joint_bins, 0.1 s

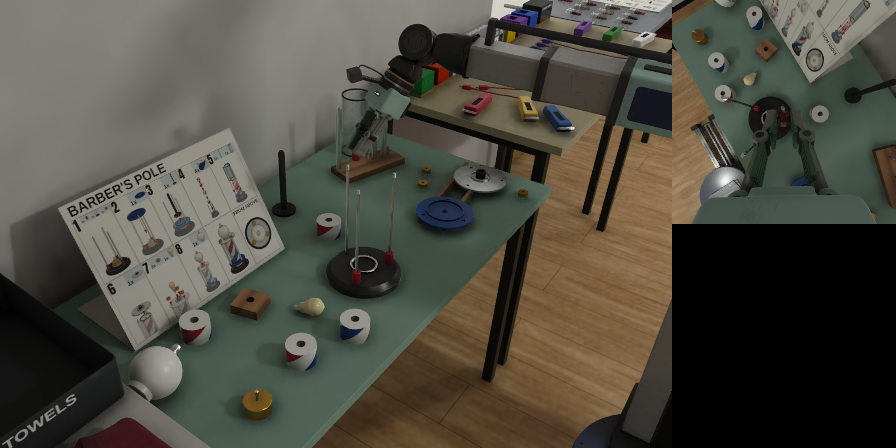R joints 82 93 111 111 27 -72 -55, 257 -738 288, 48 -28 -83, -51 -86 0, 16. Torso joints 695. Base. Camera 1225 -81 893, -67 -49 -56, -59 80 0

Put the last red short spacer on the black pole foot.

128 128 129 128 128 129 128 24 128 128 128 128
